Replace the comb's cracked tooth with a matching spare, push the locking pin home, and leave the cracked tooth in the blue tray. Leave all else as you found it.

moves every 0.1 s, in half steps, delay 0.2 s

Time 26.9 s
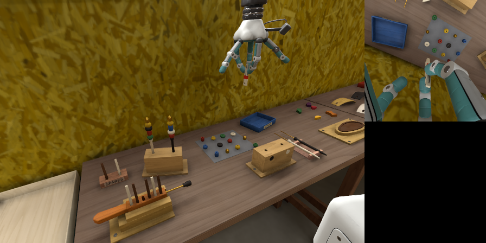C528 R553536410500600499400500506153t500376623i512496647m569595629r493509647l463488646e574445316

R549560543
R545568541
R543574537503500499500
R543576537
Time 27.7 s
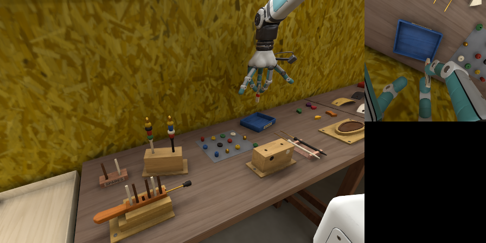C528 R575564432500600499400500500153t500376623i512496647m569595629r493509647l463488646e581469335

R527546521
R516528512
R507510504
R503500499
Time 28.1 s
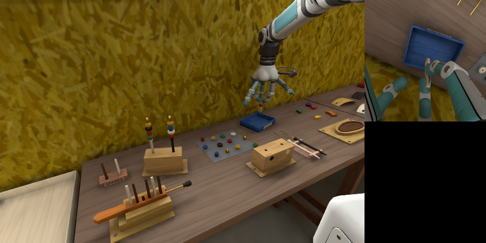C528 R582577438500600499400500500153t500376623i512496647m569595629r493509647l463488646e584484341

hold
hold
R510502499
R519508504
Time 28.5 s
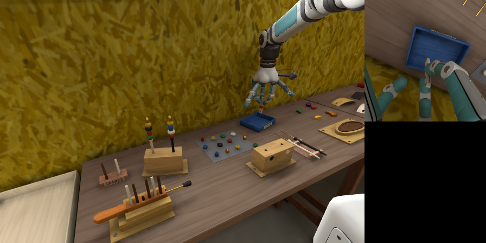C528 R583579440500600500400500500153t500376623i512496647m569595629r493509647l463488646e584486342

R523524504
R519538504
R512542500
R502536497
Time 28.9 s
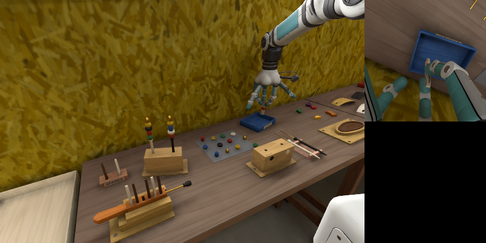C528 R586583441500600500400500500153t500376623i512496647m569595629r493509647l463488646e586490343

R493524491
R485514486502500501500
R476510481
R472512476
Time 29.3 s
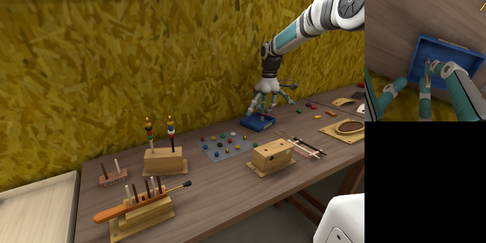C528 R587590440500600500400500500153t500376623i512496647m569595629r493509647l463488646e586494344

R470520475
R474522477
R479528481i499500500r500501500
R483530485i498501499
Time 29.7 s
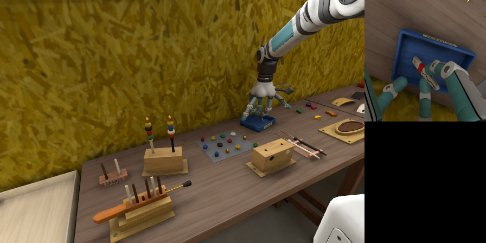C528 R580593436500600500400500500153t500376623i512496647m569595629r493509647l463488646e583489343

R490528489i497501499r501501499
R495522492i496502498
R499510495i496502498r503499498
Ri496502498r504497497
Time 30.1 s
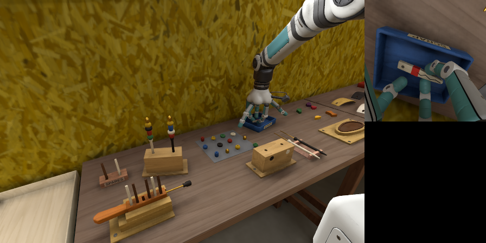C528 R577600433500600500400500500154t500376623i512496647m569595629r492511647l463488646e581490343

R501498498i500501500r501498500
Rr502497500
Rt500503503i505499500r498502500
Rt500500501i508498500r495507500
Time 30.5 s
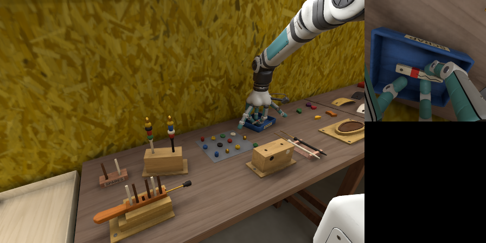C528 R576601433500600500400500500154t500376623i511496647m569595629r492511647l463488646e581490343

Ri508498500
Ri507497500r496506500
Ri501499500r500501500
Ri497500500r502498500
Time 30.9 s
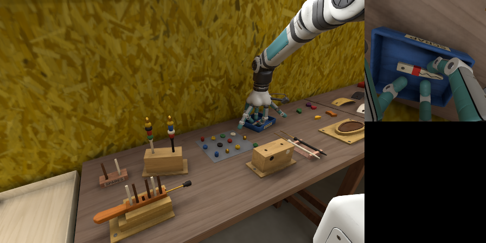C528 R576601433500600500400500500158t500376624i518494647m569595629r489516647l463488646e581490343

Ri496501500
Ri495502500
Ri495502500
Ri498501500
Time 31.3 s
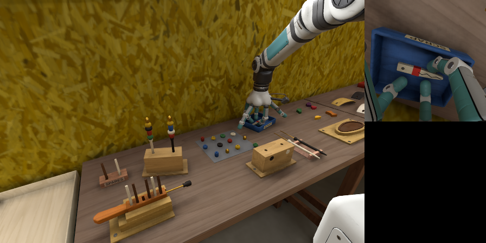C528 R576601433500600500400500500157t500376624i517494647m569595629r489515647l463488646e581490343

hold
hold
R501486498i501500500
R499474497
R496456495i502499500
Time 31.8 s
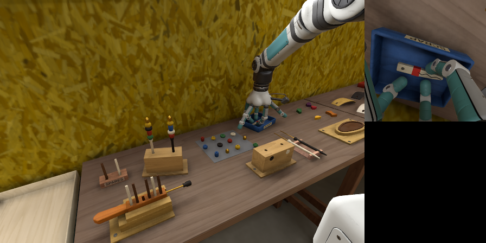C528 R576601433500600500400500500157t500376624i514495647m569595629r490515647l463488646e581490343

R487444487i502499500
R465438477i502499500r499500500
R443440466
R427444459i501500500
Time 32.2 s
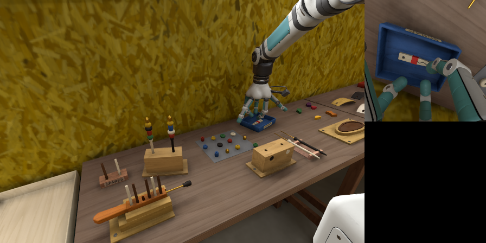C528 R574591432500600500400500500157t500376624i516495647m569595629r490515647l463488646e580484341

R418444454
R416446450
R416446450
R417446451
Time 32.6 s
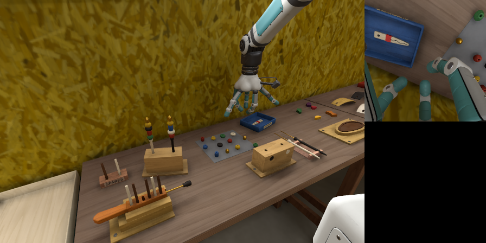C528 R558580423500600501400500500157t500376624i517494647m569595629r489515647l463488646e574470335

R416444453
R416446453
R416446453
R417446451
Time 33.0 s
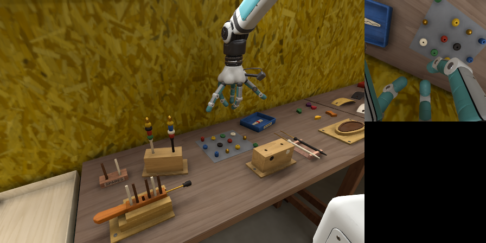C528 R542570414500600501400500500157t500376624i517494647m569595629r489515647l463488646e566459327

R416446450
R416448450
R415452452499502502500
R415458452499504502500
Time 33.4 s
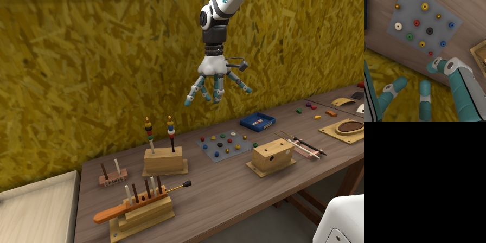C528 R521557403500600501400500500157t500376624i517494647m569595629r489515647l463488646e559451319

R413464451500506500500
R412470448500506500500
R409476446499506502500
R408482448499508502500
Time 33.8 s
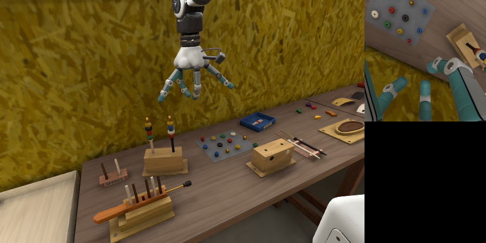C528 R502549392500600501400500504157t500376624i517494647m569595629r489515647l463488646e552448312

R408488448500510500500
R406494447500512500500
R406496447499512502500
R410504449499512502500
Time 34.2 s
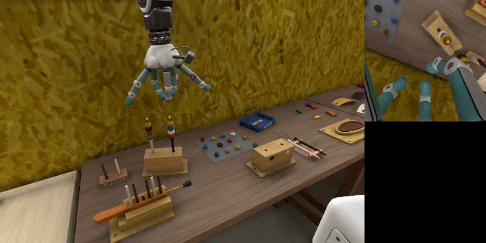C528 R484546383500600501400500509157t500376624i517494647m569595629r489515647l463488646e544449307

R416514450499510502500
R424526455500508500500
R435536461500506500500
R445550467501504503500
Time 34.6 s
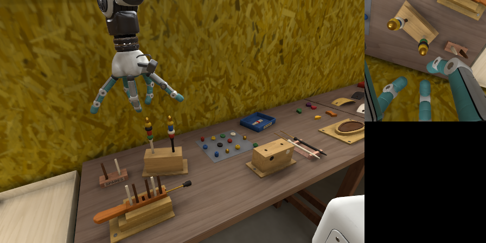C528 R462548371500600500402500518157t500376624i517494647m569595629r489515647l463488646e535454304

R454560472501504503500
R460570474
R465578477
R470576480
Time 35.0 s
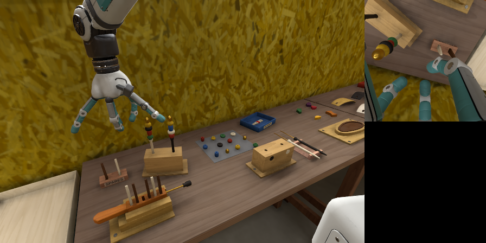C528 R450560364500600500402500522157t500376624i517494647m569595629r489515647l463488646e527462304

R474568482
R482548487
R489528491
R497510493
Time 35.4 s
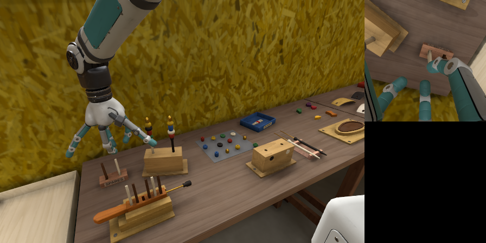C528 R444576360500600500402500522157t500376624i517494647m569595629r489515647l463488646e520472304

hold
R503498499
R503498499
hold
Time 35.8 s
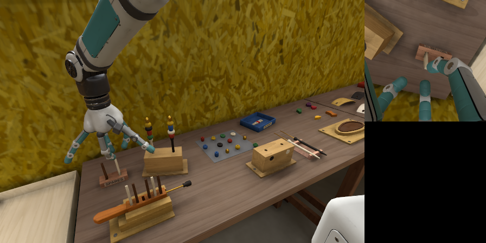C528 R442579359500600500402500522157t500376624i517494647m569595629r489515647l463488646e519475304

hold
R504504498
R503512499
R504526500
R504534500
